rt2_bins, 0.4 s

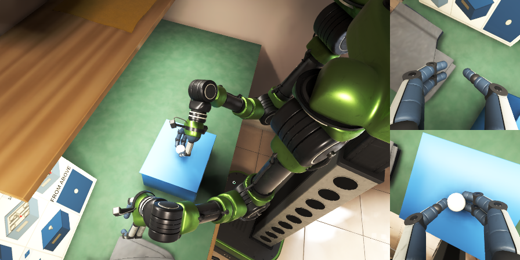R 388 192 141, 20 30 -93, 59 -79 -12, 22, tips 0 -19 145, 12 21 146, -12 19 146. L 398 498 142, 36 31 -88, 64 -77 -1, 30, tips 0 24 145, 12 -23 147, -12 -23 146. Base. Camera 183 618 934, 21 -54 -81, -88 -47 9

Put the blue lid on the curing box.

0 128 129 127 128 128 128 199 128 109 135 128 146 134 128 142 133 128 128 128 128 128 128 196 128 128 128 128 128 128 128 128 128 128 128 128
